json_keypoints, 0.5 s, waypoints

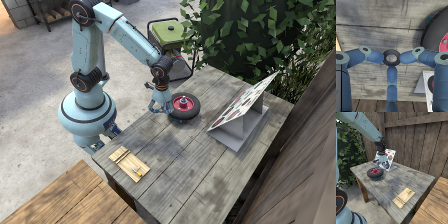R 389 -28 1025, 0 -2 -100, 74 67 -1, 24, tips 0 -23 133, 18 11 132, -14 8 132. Base. Camera 626 -674 1769, -20 64 -74, 95 32 2
{"arm": {"points": [388.9, -25.8, 1144.9, 372.7, -42.6, 1025.1, 405.7, -12.9, 1024.7], "thumb": [0.0, -23.0, 132.8], "index": [18.5, 11.4, 132.4], "middle": [-13.7, 8.0, 132.2]}, "base": [0.0, 0.0, 0.000]}

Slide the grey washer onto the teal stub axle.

{"arm": {"points": [456.9, 143.7, 1145.7, 447.2, 133.6, 1025.6, 469.1, 153.6, 1025.8], "thumb": [0.0, -19.0, 130.6], "index": [14.2, 8.0, 129.9], "middle": [-10.7, 6.9, 130.2]}}
